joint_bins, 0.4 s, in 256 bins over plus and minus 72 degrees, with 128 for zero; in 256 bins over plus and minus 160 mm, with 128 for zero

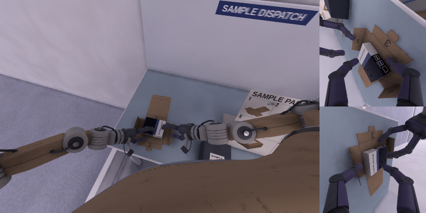R joints 23 55 -86 127 7 -39 41, 278 -130 73, 48 54 -69, 46 52 72, 50, tips 0 -33 146, 0 33 147. L joints 49 25 -95 93 -22 -9 47, 305 -32 45, 7 -76 -65, -7 64 -76, 67, tips 0 40 145, 0 -43 147. Torso joints 637. Base. Head -18 57. Camera 80 -22 644, 52 -17 -84, -31 -95 0

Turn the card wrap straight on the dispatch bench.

126 131 123 123 136 137 123 102 128 128 128 128 128 128 128 128 128 128 128 128 128 168 128 130 128 128 128 128 128 128 128 128 128 128
